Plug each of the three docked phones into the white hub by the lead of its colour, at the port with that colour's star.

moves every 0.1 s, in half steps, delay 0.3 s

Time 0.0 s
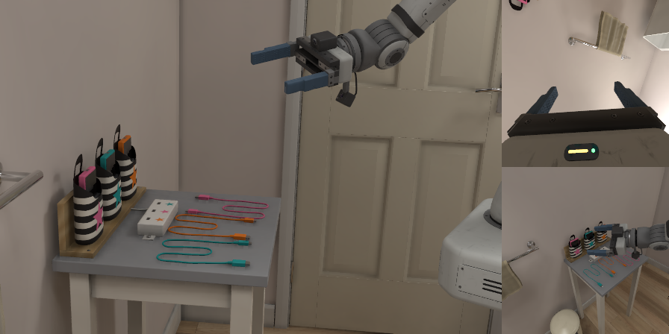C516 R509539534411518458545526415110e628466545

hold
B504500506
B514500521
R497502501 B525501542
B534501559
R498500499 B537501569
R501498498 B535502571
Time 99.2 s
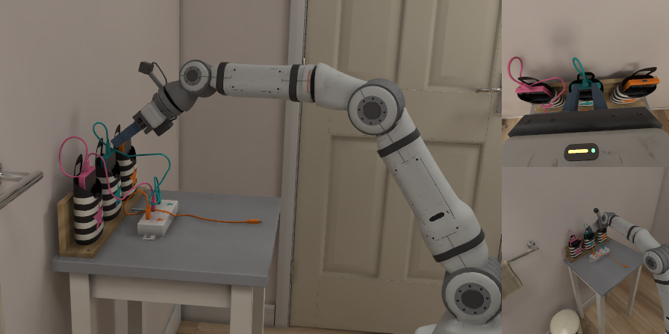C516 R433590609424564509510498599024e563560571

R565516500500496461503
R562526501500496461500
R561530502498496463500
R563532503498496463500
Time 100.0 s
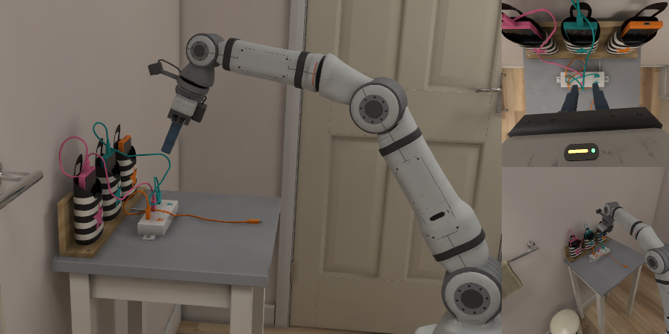C516 R460595609466594505503495600027e564560572

R560532504498496463500
R561532502500496461500
R561532502500496461500
R561532502501496462500
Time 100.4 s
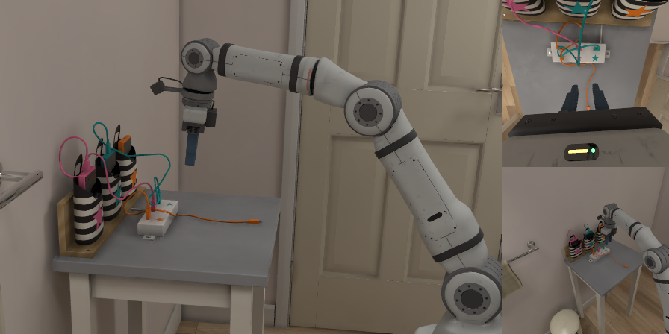C516 R471601609489599505499495600027e562561573

R560530504500496464500
R561532502498496463500
R563532503500496461500
R569536505501496462500
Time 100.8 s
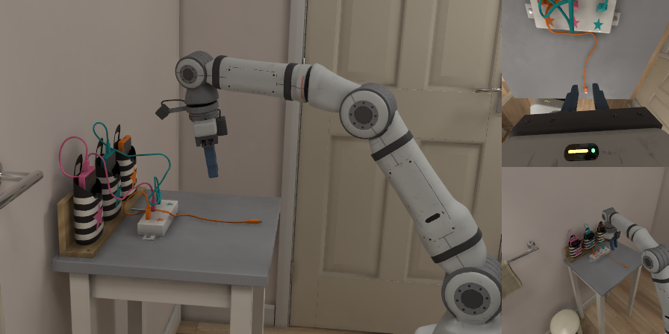C516 R484608610517598505495496600027e560563574

R570540503500496464500
R560546504500496471500
R542550502500498478500
R522544500500498486500
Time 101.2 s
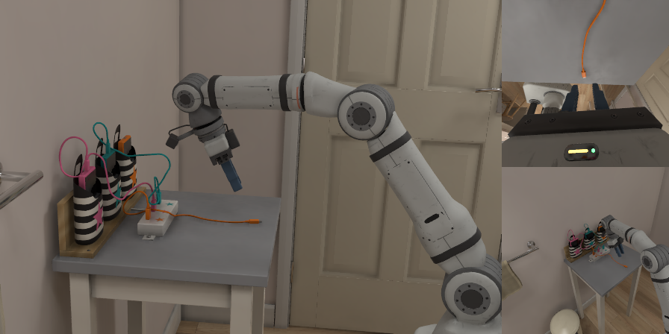C516 R500617611545589506491498600027e559564574

R507532500500500493500
R500518500499500497500
hold
hold
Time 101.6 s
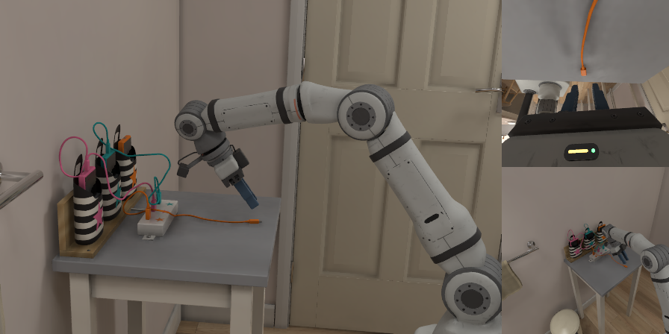C516 R507626611558581507489500599027e559564574

R500500500
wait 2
R501510498
R502522497501502503500
R499528497
